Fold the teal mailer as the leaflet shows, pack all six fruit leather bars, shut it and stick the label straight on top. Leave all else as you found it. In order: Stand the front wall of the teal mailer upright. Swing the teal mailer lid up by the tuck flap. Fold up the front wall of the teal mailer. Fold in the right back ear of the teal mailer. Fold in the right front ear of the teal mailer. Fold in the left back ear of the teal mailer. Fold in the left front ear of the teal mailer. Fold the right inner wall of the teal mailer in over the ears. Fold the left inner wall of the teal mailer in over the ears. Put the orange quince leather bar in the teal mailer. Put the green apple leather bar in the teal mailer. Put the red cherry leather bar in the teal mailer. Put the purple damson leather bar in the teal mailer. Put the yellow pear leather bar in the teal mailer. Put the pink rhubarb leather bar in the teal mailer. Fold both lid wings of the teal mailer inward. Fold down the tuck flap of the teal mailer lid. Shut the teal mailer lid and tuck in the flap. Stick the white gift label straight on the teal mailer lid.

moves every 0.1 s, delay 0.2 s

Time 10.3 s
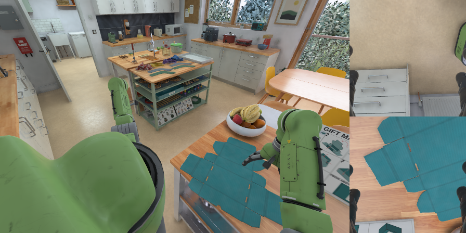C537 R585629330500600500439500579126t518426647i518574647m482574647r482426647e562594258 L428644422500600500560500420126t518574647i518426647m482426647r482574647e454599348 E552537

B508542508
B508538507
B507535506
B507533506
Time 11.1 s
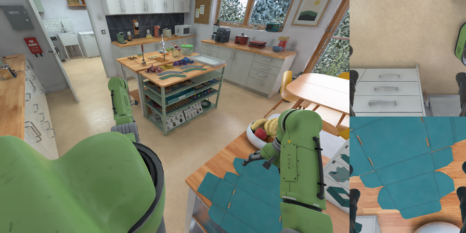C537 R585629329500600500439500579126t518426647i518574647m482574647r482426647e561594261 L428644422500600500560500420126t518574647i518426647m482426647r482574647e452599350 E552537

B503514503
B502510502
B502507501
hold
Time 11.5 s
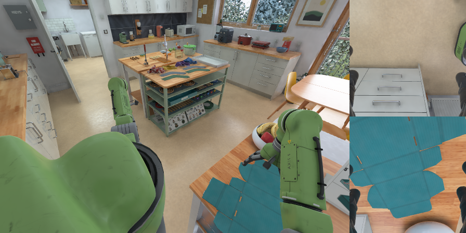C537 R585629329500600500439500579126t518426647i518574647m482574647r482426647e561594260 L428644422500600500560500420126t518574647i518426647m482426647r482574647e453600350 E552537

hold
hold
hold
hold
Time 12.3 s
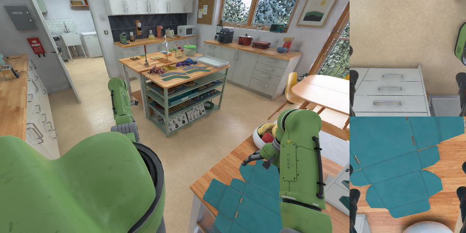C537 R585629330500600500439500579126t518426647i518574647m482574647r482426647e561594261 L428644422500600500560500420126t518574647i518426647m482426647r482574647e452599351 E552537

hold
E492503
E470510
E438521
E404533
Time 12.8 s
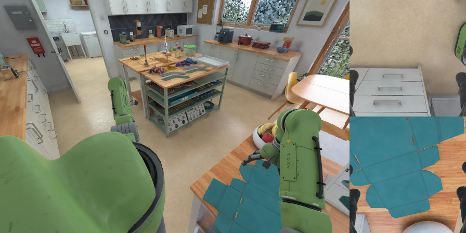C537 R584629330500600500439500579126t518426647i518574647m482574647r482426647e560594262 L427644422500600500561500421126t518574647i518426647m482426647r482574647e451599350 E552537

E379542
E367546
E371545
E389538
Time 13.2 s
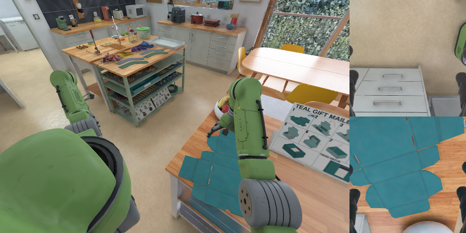C543 R554627350500600500420500560126t518426647i518574647m482574647r482426647e550592278 L378642397500600500580500440126t518574647i518426647m482426647r482574647e421598335 E537542

E421527
hold
hold
hold
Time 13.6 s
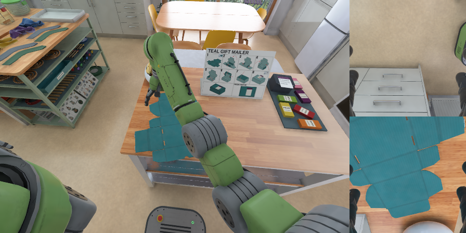C554 R481624364500600500400500507126t518426647i518574647m482574647r482426647e516589301 L308639308500600500600500493126t518574647i518426647m482426647r482574647e377594279 E504554

hold
hold
hold
hold
hold
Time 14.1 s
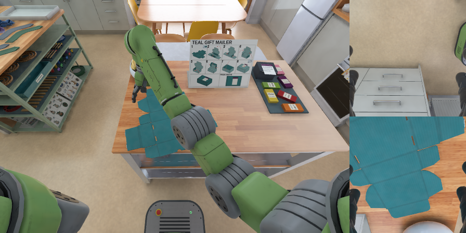C555 R472623363500600500400500500126t518426647i518574647m482574647r482426647e512588302 L303638296500600500600500499126t518574647i518426647m482426647r482574647e375594271 E500555

L502500498499502501500
L500502496497505502500
L499504495495508504500
L497506493492511505500
L496508492489515506500
L494508491486519508500
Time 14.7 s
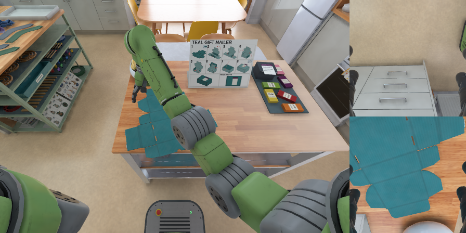C555 R472623363500600500400500500126t518426647i518574647m482574647r482426647e512588302 L302640295497600496600503492126t518574647i518426647m482426647r482574647e375595272 E500555

L493507490483523509500
L491504489480526508500
L490501490476529508500
L489497492472532508500
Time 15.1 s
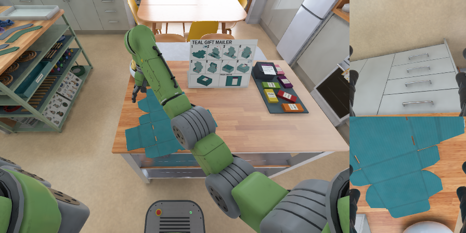C555 R472623363500600500400500500126t518426647i518574647m482574647r482426647e512588302 L299644291483596479593509464126t518574647i518426647m482426647r482574647e379601275 E500555

L489492495467534508500
L490486499463536507500
L492479505458537506500
L495471513452537505500
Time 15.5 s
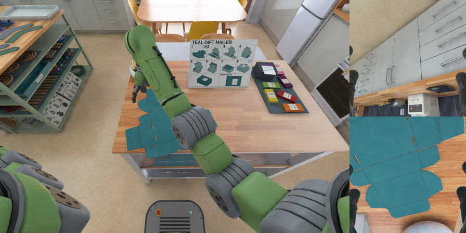C555 R472623363500600500400500500126t518426647i518574647m482574647r482426647e512588302 L292642287458580457566495425126t518574647i518426647m482426647r482574647e386609279 E500555

L500464522447536505500
L507459532441535505500
L517454543435532506500
L528452554430529508500
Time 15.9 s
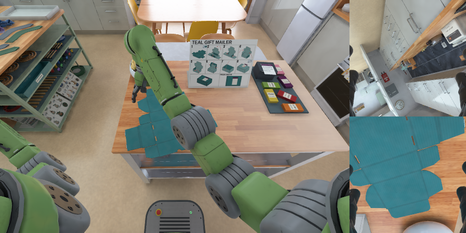C555 R472623363500600500400500500126t518426647i518574647m482574647r482426647e512588302 L289630292426541447523442422126t518574647i518426647m482426647r482574647e398620281 E500555

L539455564427525510500
L545464567430521513500
L537482555448520512500
L519501533472522507500
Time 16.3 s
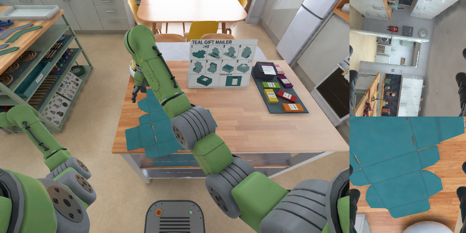C555 R472623363500600500400500500126t518426647i518574647m482574647r482426647e511588302 L298609315405489472511401503126t518574647i518426647m482426647r482574647e413631280 E500555

L508511517490525501500
L508512511497527499500
L514508511500528499500
L524507513501529499500
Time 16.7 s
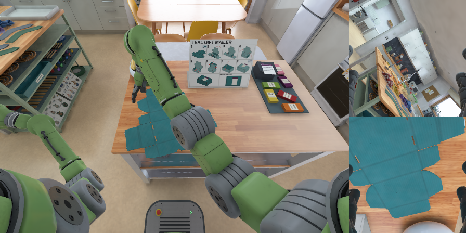C555 R472624363500600500400500501126t518426647i518574647m482574647r482426647e511588302 L308606333404472508529415544126t518574647i518426647m482426647r482574647e422639272 E500555

L543514528496531501500
L573535554485534506500
L605545568475537516500e530504482
L623535558471537528500e531509479
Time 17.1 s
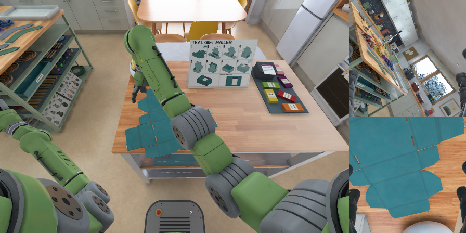C555 R472623363500600500400500500126t518426647i518574647m482574647r482426647e511588303 L316611341415475546542415531126t518574647i518426647m482426647r482574647e430642262 E500555

L627523540471536538500
L617512527474534545500
L601511522476532551500
L582511520479531555500e497494506
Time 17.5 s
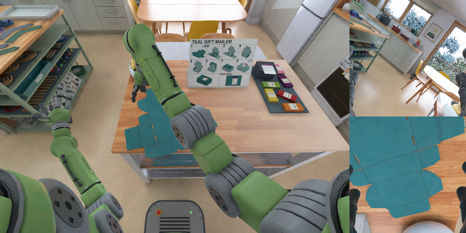C555 R472623363500600500400500500126t518426647i518574647m482574647r482426647e511587302 L368627368463483591585453526126t518574647i518426647m482426647r482574647e443643253 E500555

L569515515482531556500
L559521507484531555500
L549526498486530552500
L540526491487530550500
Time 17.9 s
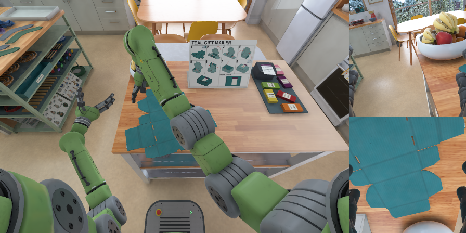C555 R472624363500600500400500500126t518426647i518574647m482574647r482426647e511589303 L407635377512505599594532487126t518574647i518426647m482426647r482574647e444643253 E500555

L530526485488531548500
L521526481488531545500
L511524478489530541500
L504520477489529538500
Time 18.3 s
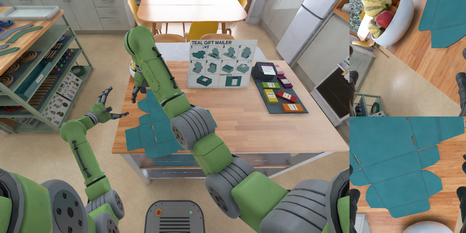C555 R472624363500600500400500501126t518426647i518574647m482574647r482426647e511589302 L425647373535542584534578447126t518574647i518426647m482426647r482574647e442642257 E500555

L497517476489527535500
L493513476489526533500
L489509476488524530500
L487504477488523526500
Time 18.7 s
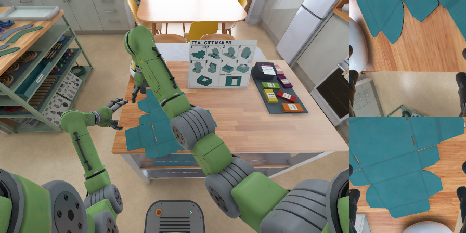C555 R472624363500600500400500500126t518426647i518574647m482574647r482426647e511589302 L427658363532573561465568436126t518574647i518426647m482426647r482574647e441640261 E500555

L485501478489521523500
L485499481490519520500
L486497483490516518500
L487495485491514516500
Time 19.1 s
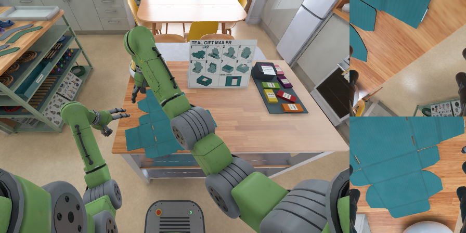C555 R472624363500600500400500500126t518426647i518574647m482574647r482426647e511589302 L421662353516591539423536448126t518574647i518426647m482426647r482574647e440638265 E500555

L489495486492512513500
L490495488493509510500
L492496491495507508500
L495496494496505506500
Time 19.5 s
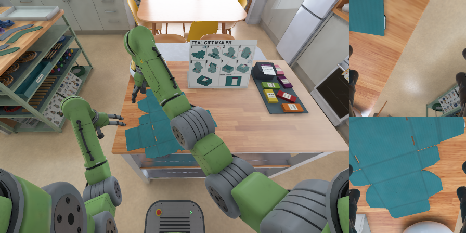C555 R472624363500600500400500500126t518426647i518574647m482574647r482426647e511589302 L415661347502596527408513462126t518574647i518426647m482426647r482574647e440636267 E500555

L498497496497503503500
L500498498
Le503483492
Le504483492
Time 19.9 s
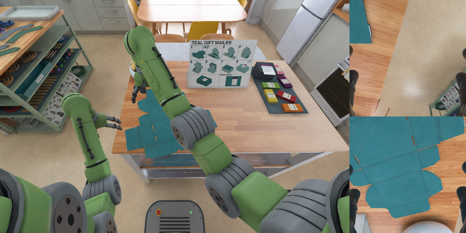C555 R472624363500600500400500500126t518426647i518574647m482574647r482426647e511589302 L411660343494598520404500471126t518574647i518426647m482426647r482574647e440635268 E500555

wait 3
Le504482491
L502498498
hold
Le504483491
hold
hold
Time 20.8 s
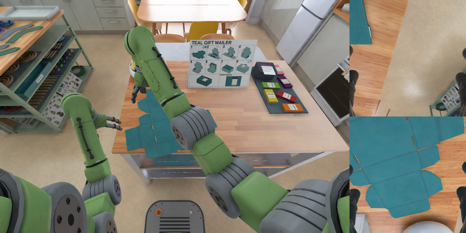C555 R472624363500600500400500500126t518426647i518574647m482574647r482426647e511589302 L412659343494598520404500471126t518574647i518426647m482426647r482574647e440635268 E500555

R510505503501499500500t500501500i500499500m500499500r500501500 L504501502t500499500i500501500m500501500r500499500
R520511508502498500500t500507503i500489504m500489504r500511504e511509501 L506502505t500493503i500511504m500511504r500489504
R525515510502497501500t500502500i500498500m500498500r500502500e514508500 L507503507t500498500i500502500m500502500r500498500
R526515511502497501500t500504499i500497499m500497499r500503499e515507500 L508503506t500496499i500504499m500504499r500497499
R526515511502497500500t500501498 L508503506i500500498m500500498r500500498
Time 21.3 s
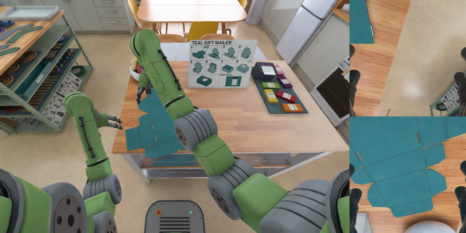C555 R476627365500600501400500499126t518428647i518572647m482572647r482428647e513591303 L413660344494598520404500471126t518572647i518428647m482428647r482572647e441635269 E500555

R526514511502497500500t500503499i500498499m500498499r500502499 L507503506t500497499i500502499m500502499r500498499
R525515511502497500500t500504500i500496500m500496500r500504500 L506503506t500496500i500504500m500504500r500496500
R525516511503498500500t500504500i500495500m500495500r500505500 L507503506t500496500i500504500m500504500r500496500
R526516511503498500500t500504500i500496500m500496500r500504500 L507503507t500496500i500504500m500504500r500496500
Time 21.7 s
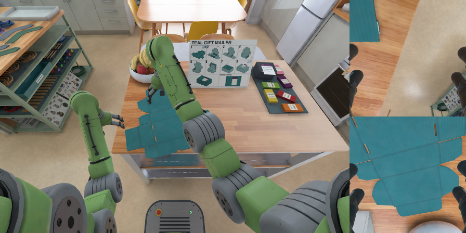C555 R487634371499600504400499494119t518433646i518567647m482567647r482433647e519595302 L415662348494598519404500471119t518567646i518433647m482433647r482567647e441635270 E500555

R526515511502497501500t500503500i500496500m500496500r500504500 L507503507t500497500i500504500m500504500r500496500
R526515510502497501500i500496500m500496500r500504500 L507503506t500497500i500504500m500504500r500496500
R526515511503497500500t500502500i500496500m500496500r500504500 L508503506t500495500i500504500m500504500r500496500
R526515511502497500500t500503500i500496500m500496500r500504500 L507503506t500497500i500504500m500504500r500496500
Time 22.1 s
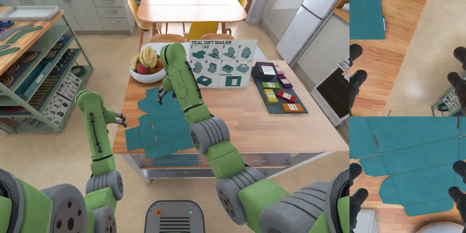C555 R498641376498600507401499490108t518438647i518562647m482562647r482438647e525601303 L418664351494598519404500471108t518562647i518438647m482438647r482562647e441636272 E500555

R526515511502497500500t500506500i500496500m500496500r500504500 L507503506t500495500i500504500m500504500r500496500
R525515511503498500500t500503500i500496500m500496500r500504500 L507503507t500498500i500504500m500504500r500496500
R525515511503498500500t500505500i500496500m500496500r500504500 L507503507501500501500t500495500i500504500m500504500r500496500
R525514511503497501500t500502500i500496500m500496500r500504500 L507503506t500498500i500504500m500504500r500496500
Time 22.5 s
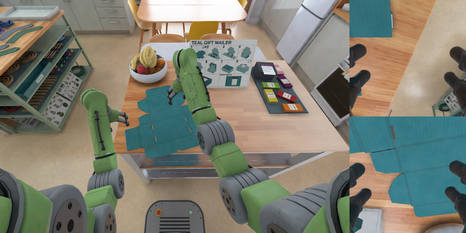C555 R509648382498600510401499485099t518442647i518557647m482557647r482443647e530605304 L421665354494598519404500471098t518557647i518443647m482443647r482557647e442636273 E500555

R526515511502497501500t500505500i500496500m500496500r500504500 L507503506t500495500i500504500m500504500r500496500
R526516510502497500500t500508500i500496500m500496500r500504500 L507503506t500493500i500504500m500504500r500496500
R526515511503497500500t500505500i500496500m500496500r500504500 L507503506t500495500i500504500m500504500r500496500
R525515511503497500500t500507500i500495500m500495500r500505500 L506504506t500493500i500504500m500504500r500496500
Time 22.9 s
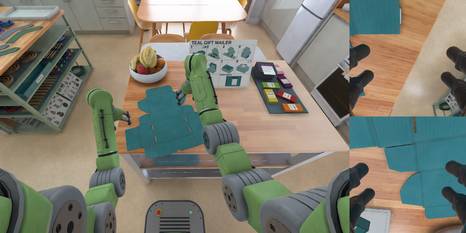C555 R519655387496599512402499481090t518446647i518553647m482553647r482447647e535609305 L424667358493598520404500471090t518553647i518447647m482447647r482553647e442636275 E500555

R525515511503498500500t500503500i500495500m500495500r500505500 L506503507t500497500i500505500m500505500r500496500
R525515511503498500500t500506500i500495500m500495500r500505500 L507503507t500494500i500505500m500505500r500495500
R525515511502497501500t500502500i500495500m500495500r500505500 L507503506t500498500i500505500m500505500r500493500
R525515511502497501500t500506500i500495500m500495500r500505500 L506504506t500494500i500505500m500505500r500495500
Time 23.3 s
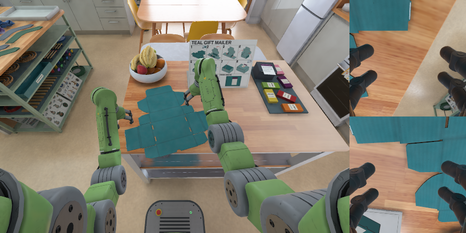C555 R528661392496599515403499478079t518453647i518548647m482548647r482452647e540611306 L426669360493598520404499471079t518546647i518451647m482451647r482549647e443636277 E500555

R525514511503497500500t500507500i500495500m500495500r500505500 L506504506t500493500i500505500m500505500r500495500
R523515509503497500500t500503500i500495500m500495500r500505500 L507506505t500496500i500505500m500505500r500495500
R520516508t500504500i500495500m500495500r500505500 L506508504t500496500i500505500m500505500r500495500
R511518505502499500500t500505500i500495500m500495500r500505500 L504511503t500496500i500505500m500505500r500495500
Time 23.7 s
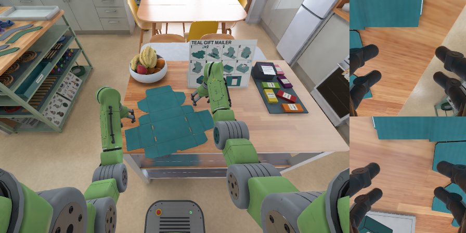C555 R540669398494598518404500473065t518461647i518542647m482542647r482458647e545612308 L429671364493598520404500471065t518539647i518458647m482458647r482542647e443635279 E500555

R504519501t500505500i500495500m500495500r500505500 L503514502i500505500m500505500r500495500
R500512498t500505499i500492499m500492499r500508499 L502510500i500505499m500505499r500495499
Rt500514497i500478495m500478495r500522495 Lt500488497i500518496m500518496r500481496
Rt500499500i500499500m500499500r500501500 L500500498t500497500i500504500m500504500r500496500
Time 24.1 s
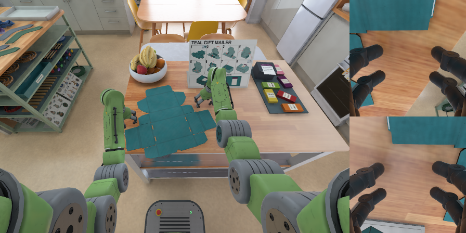C555 R544677400494598520404500471055t518465647i518536647m482536647r482464647e548612310 L430677365493598520404499471056t518535647i518463647m482463647r482537647e444636279 E500555

Rt500496501 Lt500502501i500498501m500498501r500502501
hold
hold
Lt500501500
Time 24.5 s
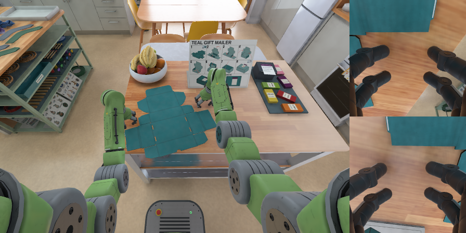C555 R544677400494598520404500471045t518468646i518529646m482529646r482471646e548613310 L430677365493598520404500471044t518531646i518470646m482470646r482529646e444637279 E500555

R500499498 L499500499
hold
L500499499
hold
hold
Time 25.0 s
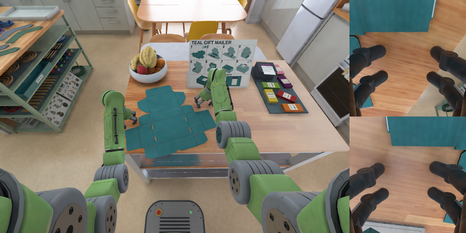C555 R544677399494598520404500471053t518465647i518534647m482534647r482466647e548613309 L430677365493598520404500471052t518534647i518466647m482466647r482534647e444637279 E500555

R501502495 L500502496
R501505491 L500505493
R500507493 L500508494500501500500
R500508497 L500508498
R500505499 L500505499
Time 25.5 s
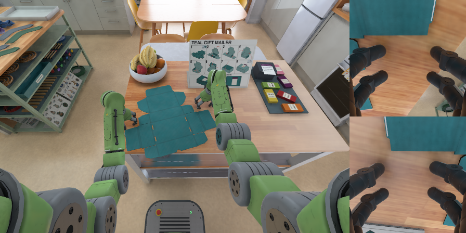C555 R544678398494598520404500471053t518465647i518534647m482534647r482466647e548615308 L430678365493598520404500471052t518534647i518466647m482466647r482534647e444637277 E500555

L499505499
hold
Li500499501
R500503497500501500500 L500504499t500501500
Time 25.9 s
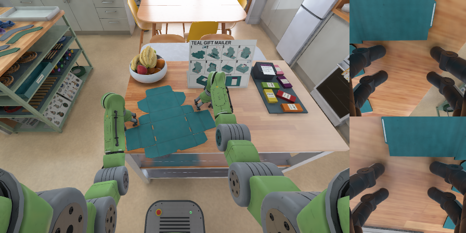C555 R544680398494598520404500471053t518465647i518534646m482534647r482466647e548615309 L430680365494598521404500472052t518534647i518466646m482466647r482534647e444638278 E500555

R504502487500503500500i500501501 L501503497500502500500
R508501474500505500500 L503502494500505500500
R511500462500507500500 L504501491500507501500
R512501455500508500500 L505501490500509501500
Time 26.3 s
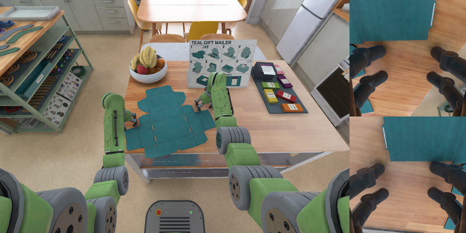C555 R546680395494598520403500474053t518465647i518534646m482534647r482466647e548617306 L430680364495598520404500474052t518534647i518466646m482466647r482534647e444638277 E500555

R512501453499509499500 L505501489500509500500i500498501
R512501453499509499500 L505501490500509500500
R510501454499509500500 L505502491500509501500
R509502455499509500500e500510460 L505502492500509501500e501503496
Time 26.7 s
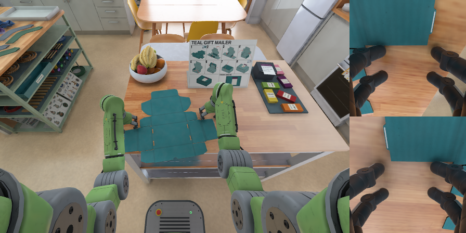C555 R550679379496598521401500484054t518465647i518535647m482534647r482466647e549628289 L432679361497598521401500484053t518535647i518466647m482466647r482534647e444639274 E500555

R508501461499508500500i500499500 L506502491499508500500e501504494
R507501468499506500500 L505502491499506500500i500498501
R505501475499504499500 L504502491500505501500
R504500480499503499500 L504501492500504501500
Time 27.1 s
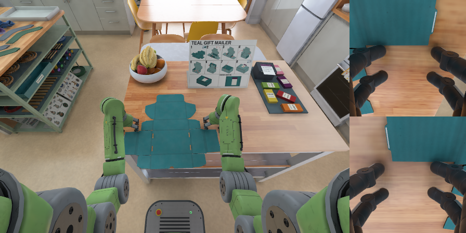C555 R554680360499598522400499498054t518465647i518535647m482534647r482466647e549633272 L435680358500598521400500498053t518535647i518466647m482466647r482534647e445640272 E500555

R502494490499502500500 L502495496
R500487499i500500499 L500487501
R498482504 L499482505
R498483505 L499483505i500501499
